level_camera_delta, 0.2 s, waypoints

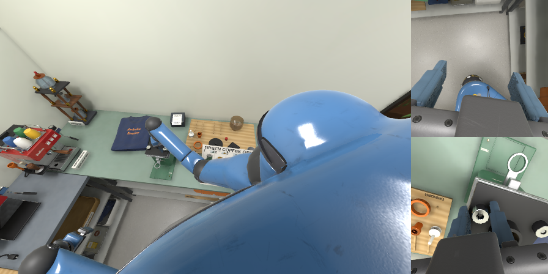R -243 717 415, 0 100 0, -92 0 -38, 31. L -518 709 -38, -32 94 12, 37 1 93, 94. Base. Head -38 55. Camera 1741, 0 82 57, 100 0 0

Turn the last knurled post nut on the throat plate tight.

R499500500500500500483 L500501500499501499500 B500500500 E503500
